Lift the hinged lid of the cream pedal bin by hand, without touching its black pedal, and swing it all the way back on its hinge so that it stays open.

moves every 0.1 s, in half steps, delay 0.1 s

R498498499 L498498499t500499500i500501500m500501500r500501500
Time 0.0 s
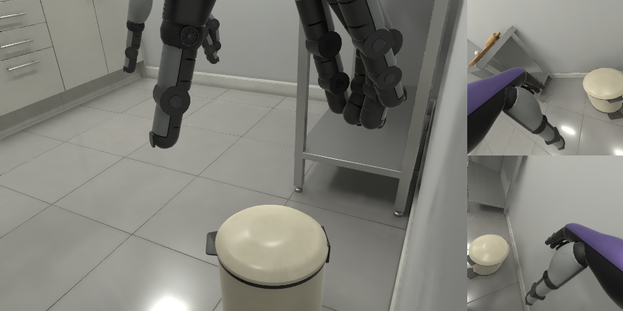C530 R508538342500600500596500529168t526482716i537682718m507683719r478684713l451681680e406539266 L462557476500600500404500471168t526518716i537318718m507317719r478316713l451319680e308502479

L496512489500500496500t500491501i500509501m500509500r500509500l500506504
L497534471502502487500t500488501i500514501m500512500r500512500l500509505
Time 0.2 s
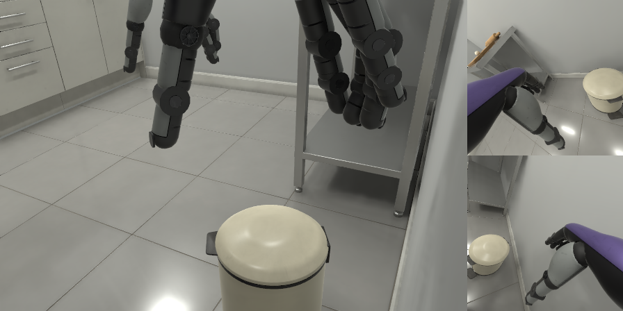C530 R508538342500600500596500529168t526482716i537682718m507683719r478684713l451681680e406539266 L463557476500600500404500471168t526517716i537319719m507318719r478317713l451319680e308502479

L498558452504504479500t500485501i500514500m500512500r500512500l500507504
L498572438506506476500t500487500i500512500m500512500r500512500l501504502
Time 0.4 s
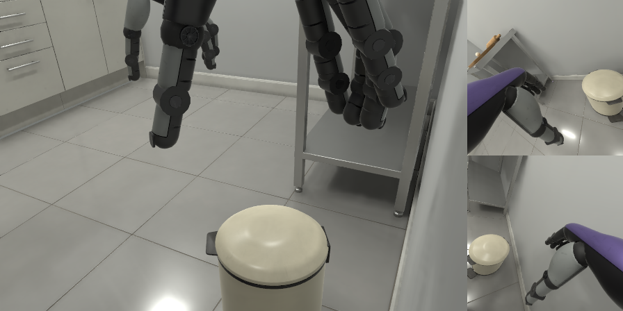C530 R508538342500600500596500529168t526482716i537682718m507683719r478684713l451681680e406538266 L463562473505600501404505472153t526508717i537330720m507327719r478326713l451326684e305504475

L496580433506506471500t500487500i500512500m500512500r500512500l501508504
L497582431506506471500t500487500i500513500m500512500r500512500
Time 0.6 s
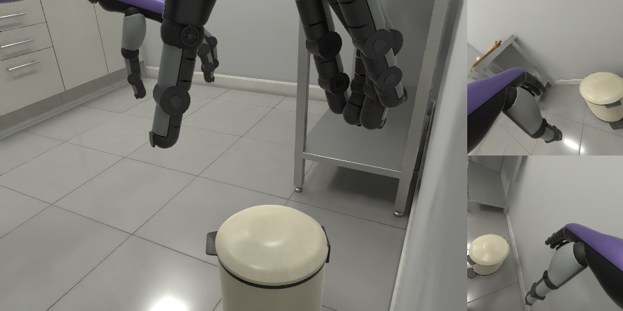C530 R508538342500600500596500529168t526482716i537682718m507683719r478684713l451681680e406538266 L464570466514599502404514475137t527499718i537337719m507334719r478333713l451329685e299508466

L497584431506506471500t500487500i500512500m500512500r500512500l500506503
L499584432504504471500t500488500i500512500m500512500r500512500l500507503
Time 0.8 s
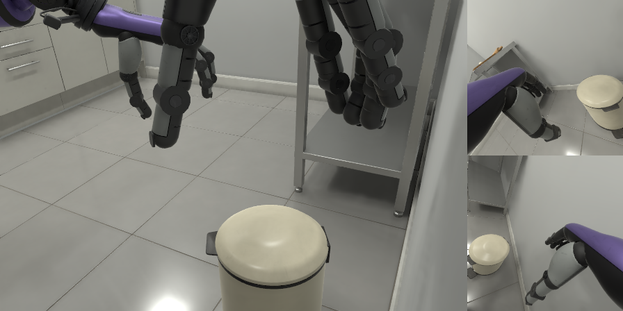C530 R508538342499600500596500529168t526482716i537682718m507683719r478684713l451681680e406538266 L465578459524597504406525477121t527491718i537346719m507342719r478341713l452334687e292512454

L498584434504504471500t500490500i500512500m500512500r500512500l500508503
L496584433504506471500t500490500i500505500m500512500r500512500l500511503
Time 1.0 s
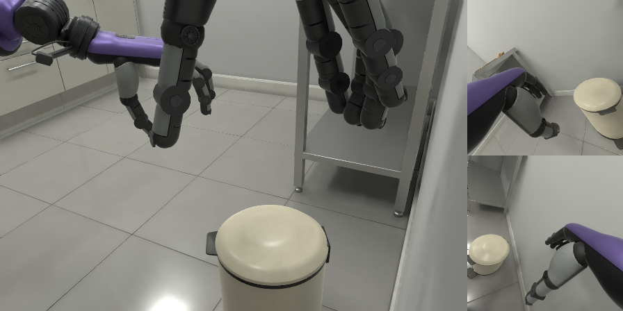C530 R508538342499600500596500529168t526482716i537682718m507683719r478684713l451681680e406538266 L465587452534594505408535480106t527484718i537353719m507349719r478349713l452339689e288516441

L499586432504506471500t500497500i500505500m500505500r500505500l500511501
L499586432503504472500t500498500i500503500m500505500r500505500l500512500
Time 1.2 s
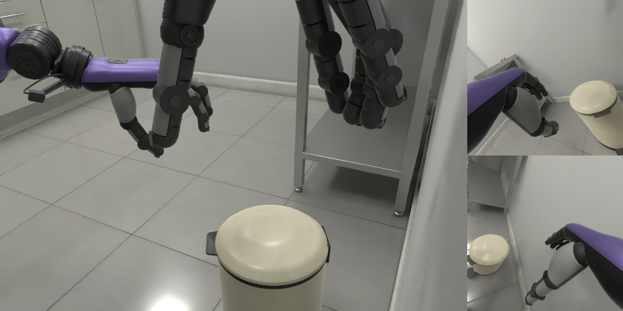C530 R508538342500600500596500529168t526482716i537682718m507683719r478684713l451681680e406538266 L466596445545589506412545483095t527478718i537357719m507357719r478356713l452346691e285518430

L500586430502504474500t500498500m500503500r500503500l500508499
L500586433503504477500i500501500m500502500
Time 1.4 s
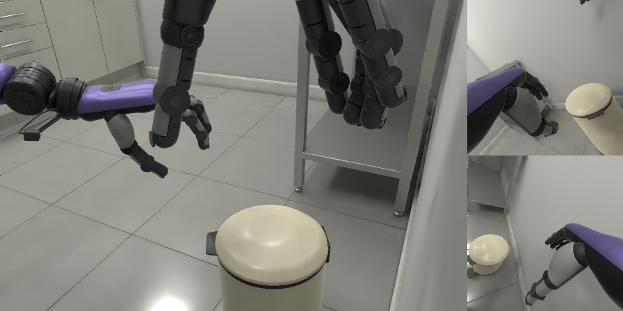C530 R508538342500600500596500529168t526482716i537682718m507683719r478684713l451681680e406538266 L467604438555583507418555486093t527478718i537360719m507358719r478358713l452354691e285521419

L502588434503506477500t500488499i500505499m500503499l500501500
L504586435503506477500t500498500i500502500m500501500
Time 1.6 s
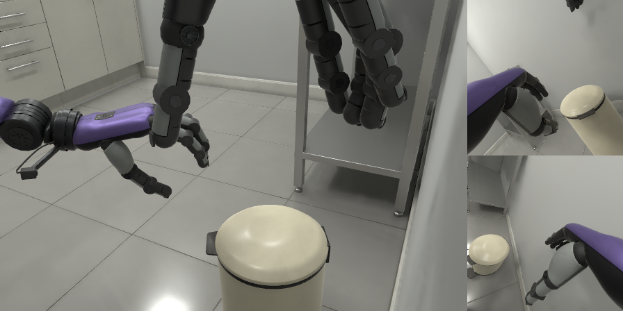C530 R508538342500600500596500529168t526482716i537682718m507683719r478684713l451681680e406538266 L468613431564577508424564489089t526476718i537360719m507360719r478360713l452356691e287524409

L504588435502506479500t500492500i500505500m500503500
L506588436501506480500t500505501i500497501m500500501
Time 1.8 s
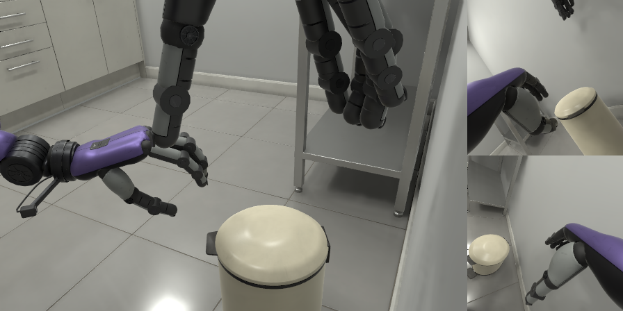C530 R508538342500600500596500529168t526482716i537682718m507683719r478684713l451681680e406538266 L468622424572569508432573492082t527471717i537363719m507361719r478360713l452356691e293528403

L507580443501506485500t500504500
L507568452501506489500i500497500
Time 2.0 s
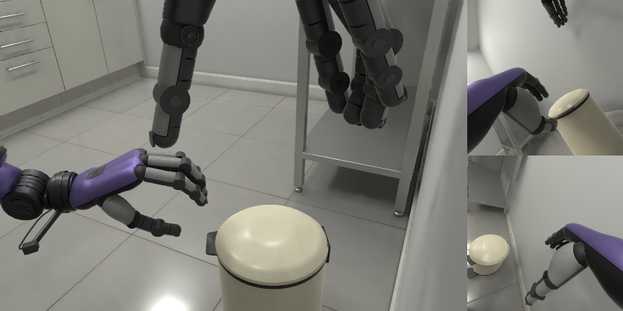C530 R508538342500600500596500529168t526482716i537682718m507683719r478684713l451681680e406538266 L469630417579560508440580494082t527471718i537363720m507362719r478360713l452356691e302533398

L506546470499506497500m500499500
L505522489
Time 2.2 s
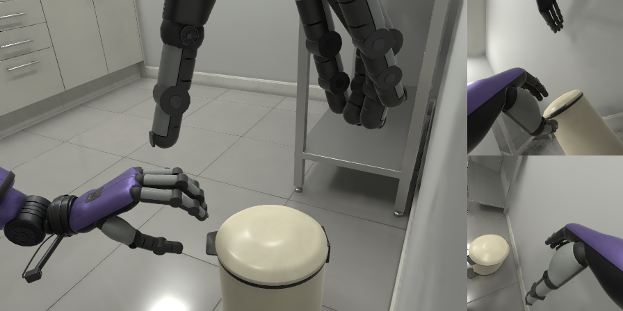C530 R508538342500600500596500529168t526482716i537682718m507683719r478684713l451681680e406538266 L469636412584554508446584496087t526475718i537361720m507361720r478360713l452356691e311537396

hold
hold
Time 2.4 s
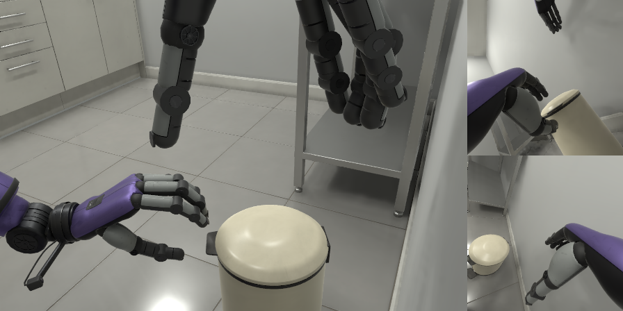C530 R508538342500600500596500529168t526482716i537682718m507683719r478684713l451681680e406539266 L470638411583555507445584496088t526475717i537361719m507361720r478360713l452356691e315538396

L504500502
L524506501500500504500
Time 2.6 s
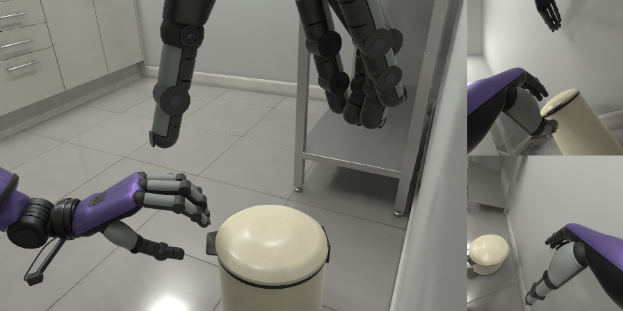C530 R508538342500600500596500529168t526482716i537682718m507683719r478684713l451681680e406538266 L470638411582557506443582496088t526475717i537361719m507361720r478360713l452356691e313537397

L550514503499500506500
L563516503
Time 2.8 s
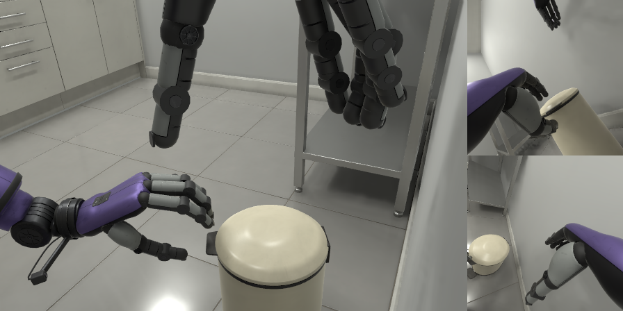C530 R508538342500600500596500529168t526482716i537682718m507683719r478684713l451681680e406538266 L473639411581558506442581496088t526475717i537361719m507361720r478360713l452356691e314538398

L561512504
L547502501
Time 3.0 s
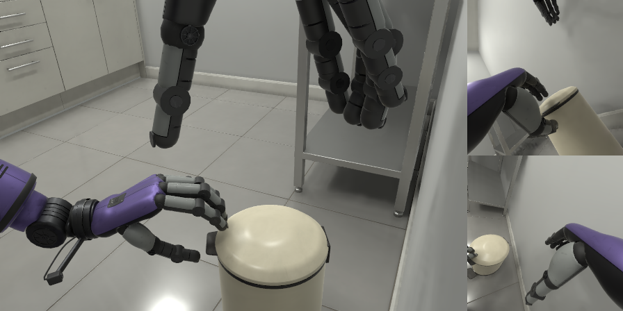C530 R508538342500600500596500529168t526482716i537682718m507683719r478684713l451681680e406538266 L481641412581559505441581496088t526475717i537361719m507361720r478360713l452356691e320540398

L536492500
L522480500
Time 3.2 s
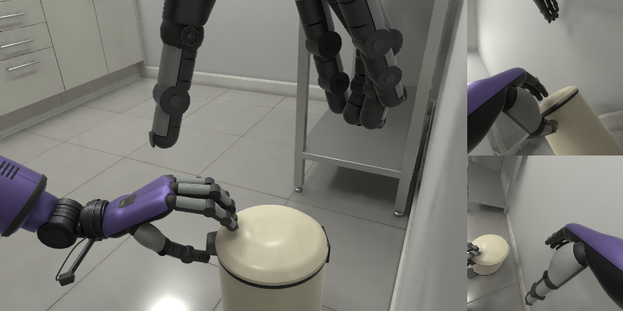C530 R508538342500600500596500529168t526482716i537682718m507683719r478684713l451681680e406539266 L486641412581559505441581496088t526475717i537361719m507361720r478360713l452356691e325541399

L511470501
L501468503
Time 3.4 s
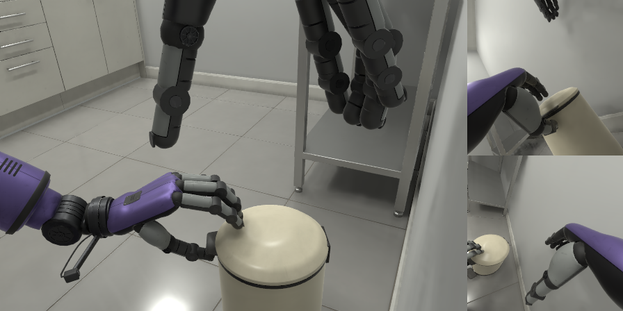C530 R508538342500600500596500529168t526482716i537682718m507683719r478684713l451681680e406538266 L488639412580560505440580496088t526475717i537361719m507361720r478360713l452356691e326541399

L497466501
L498454499
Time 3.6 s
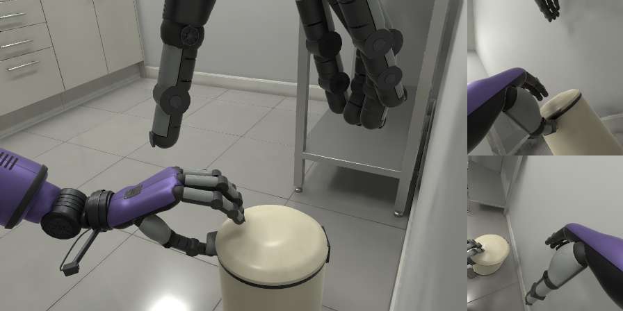C530 R508538342500600500596500529168t526482716i537682718m507683719r478684713l451681680e406538266 L488636412579561505440580496088t526475717i537361719m507361720r478360713l452356691e323540399

L503436499
L511418501
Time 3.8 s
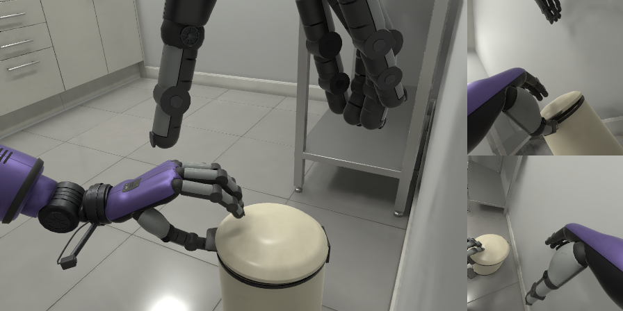C530 R508538342500600500596500529168t526482716i537682718m507683719r478684713l451681680e406538266 L488631412579561505440580496089t526476717i537361719m507361720r478360713l452356691e320539399

L520408501
L529406501
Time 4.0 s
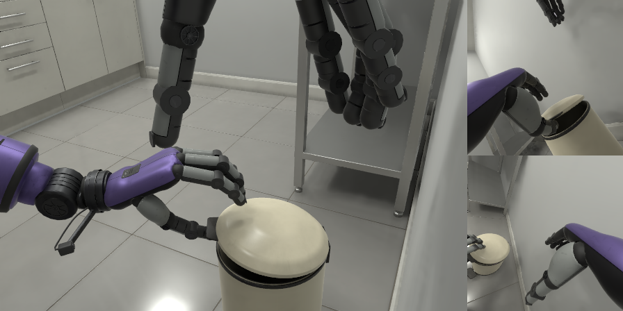C530 R508538342500600500596500529168t526482716i537682718m507683719r478684713l451681680e406538266 L490622412579561505439579496089t526477717i537361719m507361720r478360713l452356691e315538399

L533408501t500498500
L538412499
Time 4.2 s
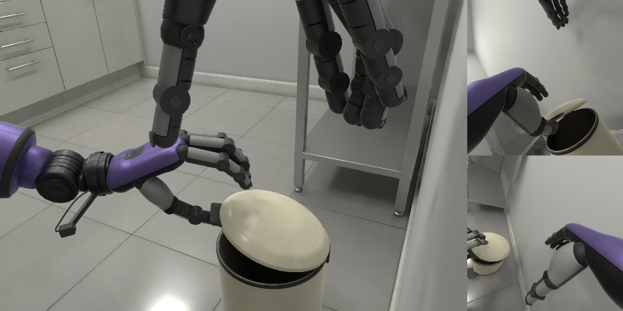C530 R508538342500600500596500529168t526482716i537682718m507683719r478684713l451681680e406538266 L494612412579562505438579496089t526477717i537361719m507361720r478360713l452356691e311537399

L543414499t500497501
L549418500
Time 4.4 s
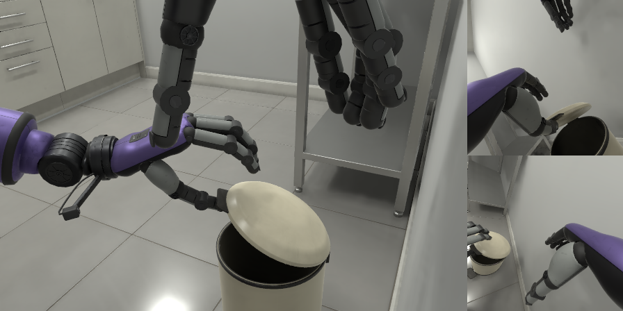C530 R508538342500600500596500529168t526482716i537682718m507683719r478684713l451681680e406538266 L498603412579562505438579496089t526477717i537361719m507361720r478360713l452356691e310536400

L555422501
L563428500t500497500
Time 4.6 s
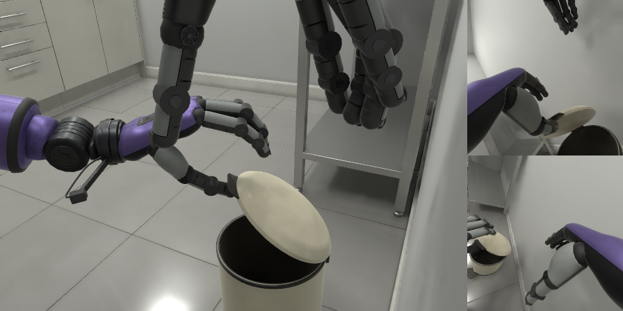C530 R508538342500600500596500529168t526482716i537682718m507683719r478684713l451681680e406538266 L504594413579561505439579496088t526476718i537361719m507361720r478360713l452356691e311536400

L567434500
L572438500t500498499
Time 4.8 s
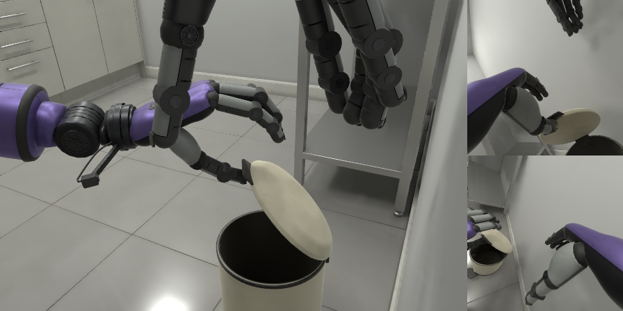C530 R508538342500600500596500529168t526482716i537682718m507683719r478684713l451681680e406538266 L511587413579561505439579496088t526475718i537361719m507361720r478360713l452356691e315538401

L576444500
L580448501
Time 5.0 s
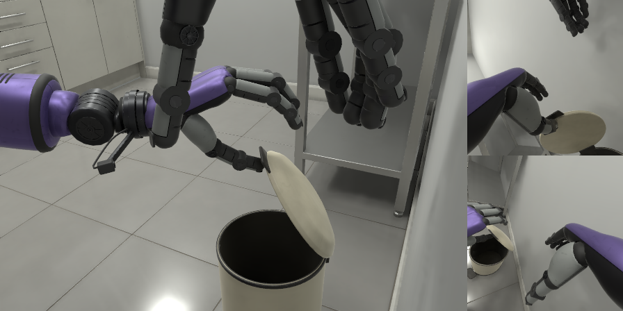C530 R508538342500600500596500529168t526482716i537682718m507683719r478684713l451681680e406538266 L519581413579561505439579496087t526474718i537361719m507361720r478360713l452356691e320539402

L582454501
L580464501
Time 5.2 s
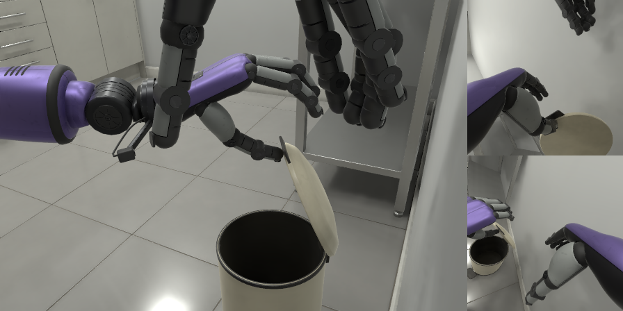C530 R508538342500600500596500529168t526482716i537682718m507683719r478684713l451681680e406539266 L528576413579561505440580496087t526474717i537361719m507361720r478360713l452356691e328541403

L580472501t501500500
L573480501
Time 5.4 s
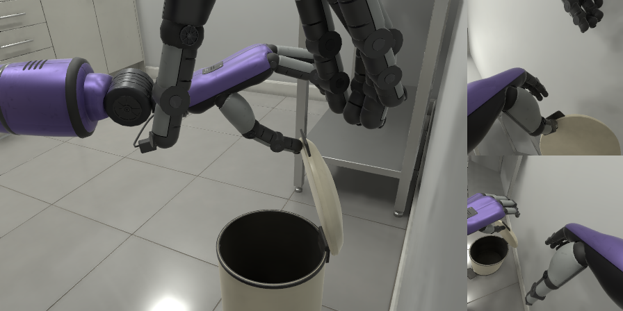C530 R508538342500600500596500529168t526482716i537682718m507683719r478684713l451681680e406539266 L537572413580560505440580496087t526474717i537361719m507361720r478360713l452356691e336543404

L565486500
L554492500
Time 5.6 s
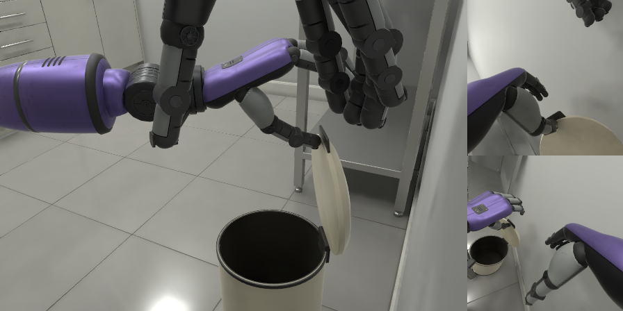C530 R508538342500600500596500529168t526482716i537682718m507683719r478684713l451681680e406539266 L546571413580560505440580496087t527474717i537361719m507361720r478360713l452356691e344544405

L545496500
L534498499t500501500
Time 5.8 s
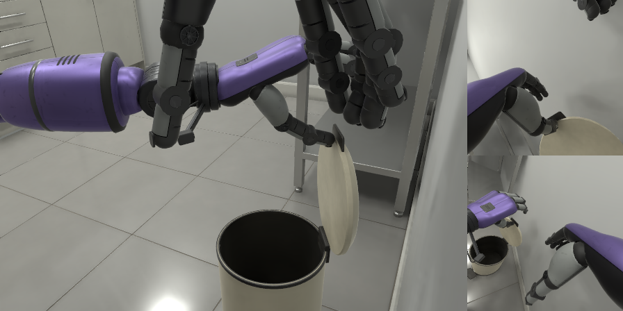C530 R508538342500600500596500529168t526482716i537682718m507683719r478684713l451681680e406539266 L552570414580560505440580496087t527474717i537361719m507361720r478360713l452356691e351544405

L525500499
L512500499
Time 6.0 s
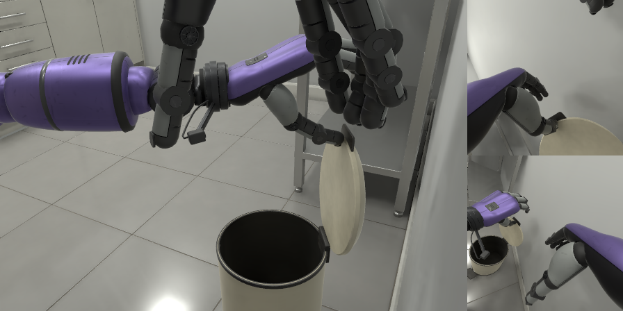C530 R508538342500600500596500529168t526482716i537682718m507683719r478684713l451681680e406539266 L555570413580560505440580496088t527475717i537361719m507361720r478360713l452356691e355544405

hold
Lt500499500
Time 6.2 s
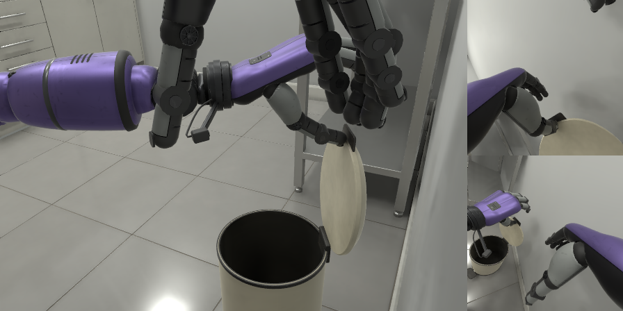C530 R508538342500600500596500529168t526482716i537682718m507683719r478684713l451681680e406538266 L556569413580560505440580496089t526476717i537361719m507361720r478360713l452356691e356544405

hold
L496502498t500503501i500495500m500496500r500496500l500496500
L473498500t500513500i500487500m500487499r500487500l500487500
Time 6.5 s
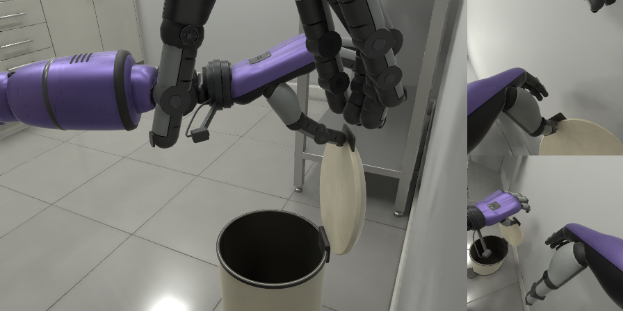C530 R508538342500600500596500529168t526482716i537682718m507683719r478684713l451681680e406538266 L556569413580560505440580496089t526476717i537361719m507361720r478360713l452356691e356544405

L442494500t500525500i500479500m500480500r500479500l501487499
L411490498t500528499i500476500m500475500r500477500l501485496
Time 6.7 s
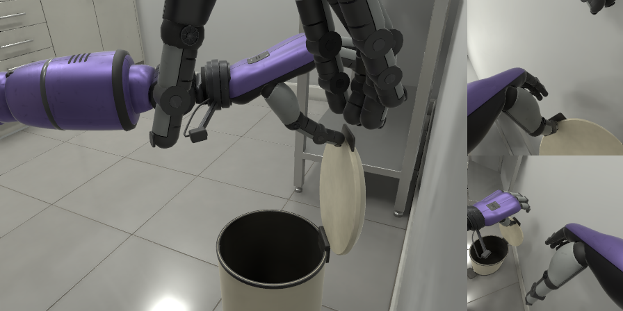C530 R508538342500600500596500529168t526482716i537682718m507683719r478684713l451681680e406538266 L554569413580560505440580496097t526480718i537356719m507356719r478355713l451350691e354544405

L396488497t501520501i500478500m500474500r500475500l500480492
L391488498t501517499i500478498m500477499r500478500l499481492
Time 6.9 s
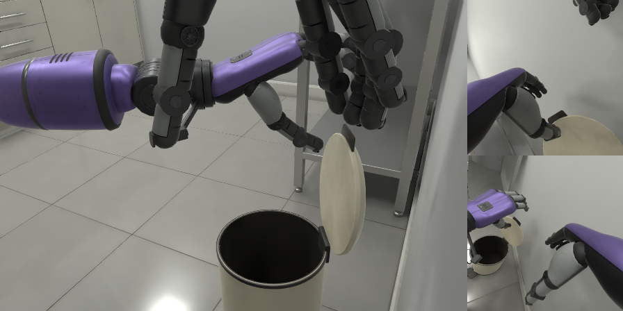C530 R508538342499600500596500529168t526482716i537682718m507683719r478684713l451681680e406538266 L545568413580560505440580496132t526499718i537340720m507340720r478339713l452342690e345544405

L391488498t500513499i500485499m500485500r500484500l499485493
L391486498i500492499m500493500
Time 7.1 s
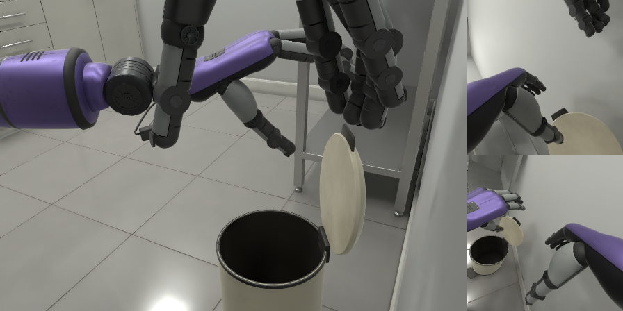C530 R508538342499600500596500529168t526482716i537682718m507683719r478684713l451681680e406538266 L534566413580560506440580496159t527510718i537325719m507324719r478323713l452326684e334542404

L395488498i500499501
L409490499i500500501
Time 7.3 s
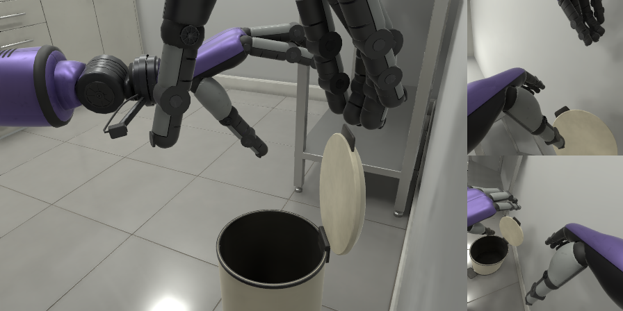C530 R508538342499600500596501529168t526482716i537682718m507683719r478684713l451681680e406538266 L522565413580560506441580496168t526518716i537317718m507317719r478316713l451322681e322540404

L427492499500502500500i500501500
L458496499i500499500
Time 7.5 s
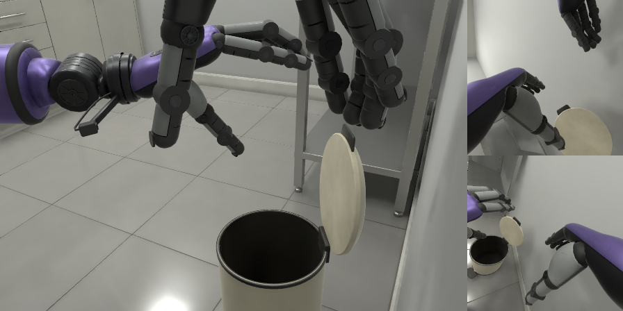C530 R508538342499600500596501529168t526482716i537682718m507683719r478684713l451681680e406538266 L512563413580559506441580496168t526519716i537318718m507317719r478316713l451321681e312537403

hold
Li500494498
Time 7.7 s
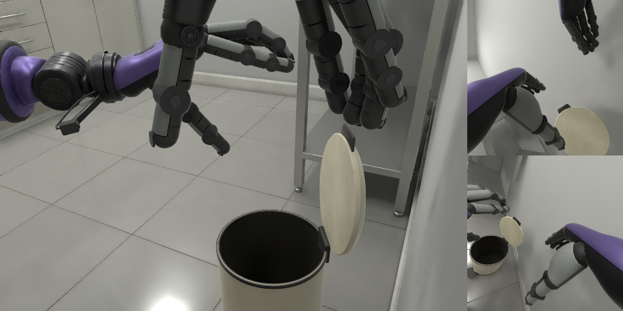C530 R508538342499600500596500529168t526482716i537682718m507683719r478684713l451681680e406538266 L506563413580559505441581496168t526519716i536324720m507317719r478316713l451320681e307535404

hold
hold
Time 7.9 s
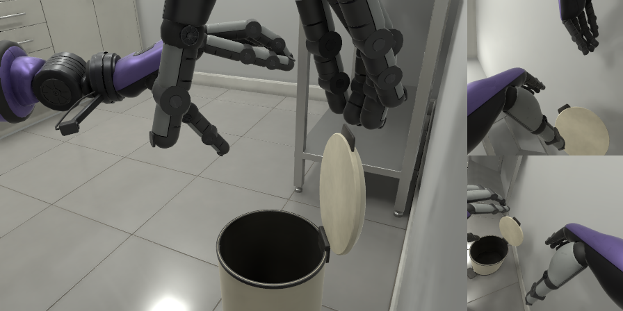C530 R508538342500600500596500529168t526482716i537682718m507683719r478684713l451681680e406538266 L507563412580559505441580496168t526519716i537320719m507317719r478316713l451320681e307535404

hold
L496498500
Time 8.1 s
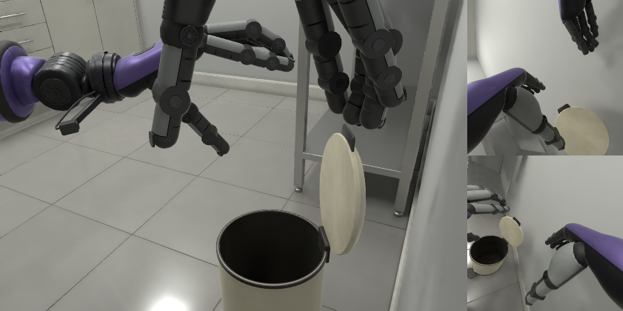C530 R508538342500600500596500529168t526482716i537682718m507683719r478684713l451681680e406538266 L507563413580560505441580496168t526519716i536321719m507317719r478316713l451320681e307535404

hold
L496498498
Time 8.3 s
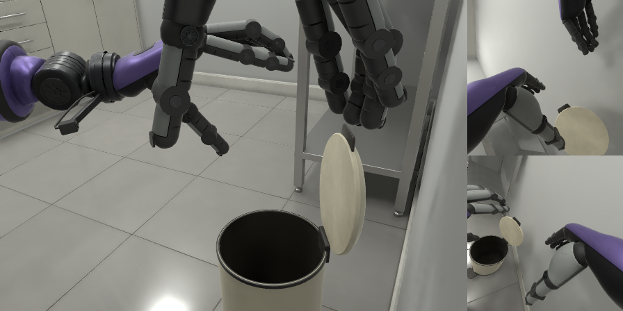C530 R508538342500600500596500529168t526482716i537682718m507683719r478684713l451681680e406538266 L506563413580560505441580496168t526519716i536321719m507317719r478316713l451320681e307535404

hold
hold
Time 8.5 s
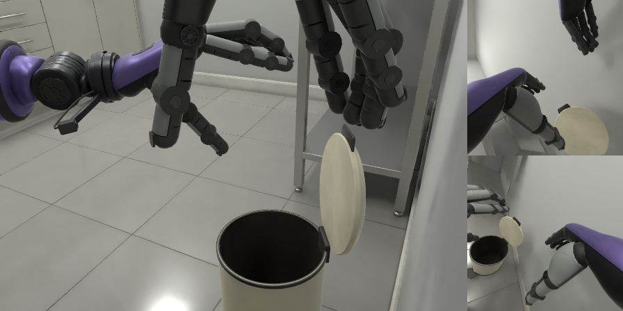C530 R508538342500600500596500529168t526482716i537682718m507683719r478684713l451681680e406538266 L506563412580560505440580496168t526519716i536321719m507317719r478316713l451320681e307535404

hold
hold
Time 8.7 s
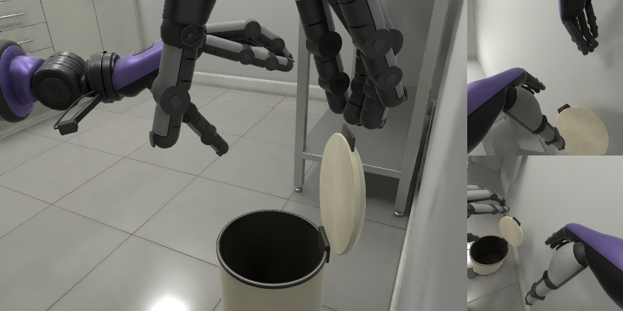C530 R508538342500600500596500529168t526482716i537682718m507683719r478684713l451681680e406538266 L506563412580560505441580496168t526519716i536321719m507317719r478316713l451320681e307535404

hold
hold
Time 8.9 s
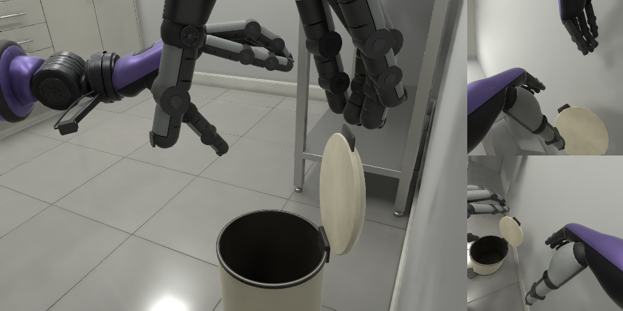C530 R508538342500600500596500529168t526482716i537682718m507683719r478684713l451681680e406538266 L506563412580560505441580496168t526519716i536321719m507317719r478316713l451320681e307535404

hold
hold
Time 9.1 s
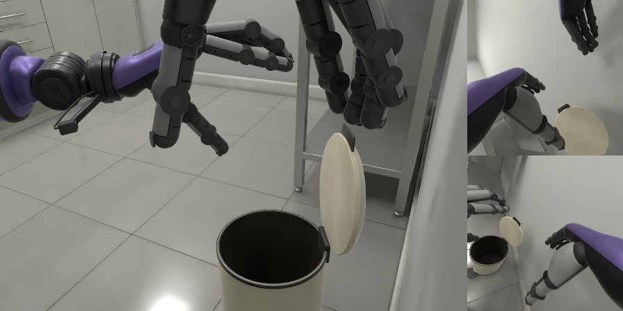C530 R508538342500600500596500529168t526482716i537682718m507683719r478684713l451681680e406538266 L506563412580560505441580496168t526519716i536321719m507317719r478316713l451320681e307535404

done
